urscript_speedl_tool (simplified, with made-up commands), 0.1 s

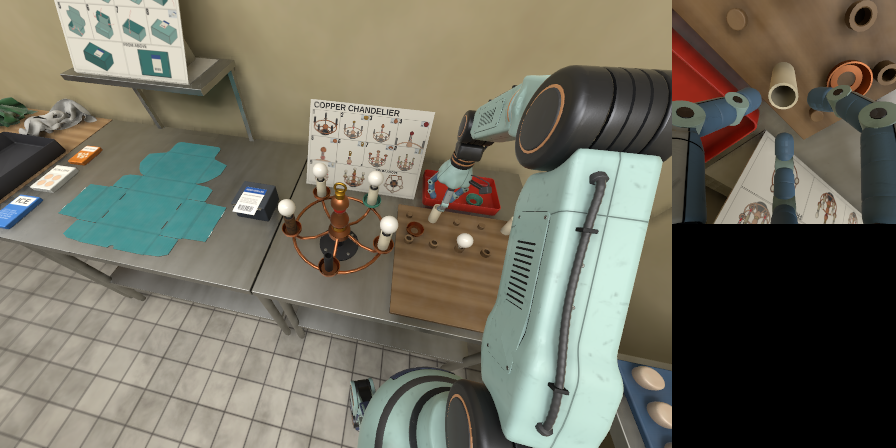R 336 583 516, 1 100 -1, -99 0 -16, 44, tips 0 -30 147, 26 15 147, -26 15 146. Base. Head -4 54. Camera 1547, 0 81 59, 100 0 0

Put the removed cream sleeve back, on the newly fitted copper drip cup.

speedl(in_tool([0.000, 0.000, 0.099, 0.00, 0.00, 0.00]), a=5)
rq_move(176)
set_thumb([0.000, 0.000, 0.000])
set_index([0.000, 0.000, 0.000])
set_middle([0.000, 0.000, 0.000])
set_base([0.000, 0.000, 0.00])
set_head([0.00, 0.00])
